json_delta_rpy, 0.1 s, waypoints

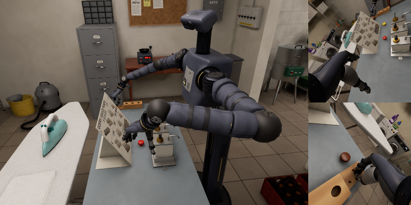R 547 -512 32, 0 0 -100, 91 42 0, 11, tips 15 35 125, 24 60 126, 6 60 125, -10 40 66, -21 39 60. L 419 380 312, 0 0 -100, -57 82 0, 96, tips 15 12 123, 21 -106 124, 4 -106 125, -13 -107 122, -28 -104 102. Base. Camera 465 991 807, -14 -88 -46, -99 16 -2

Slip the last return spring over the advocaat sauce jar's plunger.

{"right": {"position": {"x": -0.4, "y": 0.0, "z": 0.2}, "grip": 0.07, "thumb": {"thumb_x": -0.1, "thumb_y": 2.6, "thumb_z": -0.2}, "index": {"index_x": -0.1, "index_y": 2.1, "index_z": -0.6}, "middle": {"middle_x": 0.0, "middle_y": -3.9, "middle_z": -0.1}, "ring": {"ring_x": 0.0, "ring_y": -0.1, "ring_z": -0.2}, "little": {"little_x": 0.0, "little_y": 0.0, "little_z": -0.2}}, "left": {"position": {"x": -0.5, "y": 0.5, "z": -0.2}}, "base": {"forward": -0.1, "left": 0.0, "turn_left": 0.0}}
